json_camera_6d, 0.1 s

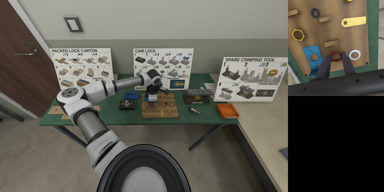R 49 48 730, 0 65 76, 1 76 -65, 28. Base. Head 0 50. Camera 633, 0 -64 -77
{"arm": {"position": [0.049, 0.048, 0.730], "rotation": [1.000, -0.006, 0.005, 0.008, 0.764, -0.645], "gripper": 0.028}, "base": [0.000, 0.000, 0.000], "head": [-0.002, 0.872]}

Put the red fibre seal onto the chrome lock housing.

{"arm": {"position": [0.010, 0.026, 0.705], "rotation": [1.000, -0.007, 0.005, 0.009, 0.763, -0.646], "gripper": 0.000}, "base": [0.000, 0.000, 0.000], "head": [-0.002, 0.872]}
